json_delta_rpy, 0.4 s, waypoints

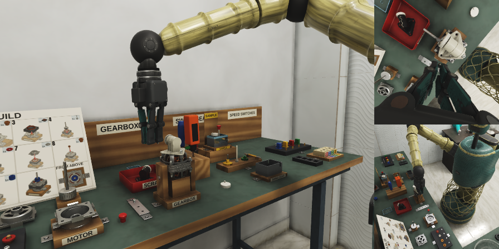R 678 4 195, 0 0 -100, -99 -12 0, 8. Base. Camera 156 366 315, 72 -68 -14, -69 -72 -3

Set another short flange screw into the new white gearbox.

{"arm": {"position": {"x": 0.0, "y": -5.5, "z": -19.0}, "rotation": {"roll": 0.0, "pitch": 0.1, "yaw": -3.2}, "grip": 0.00}}
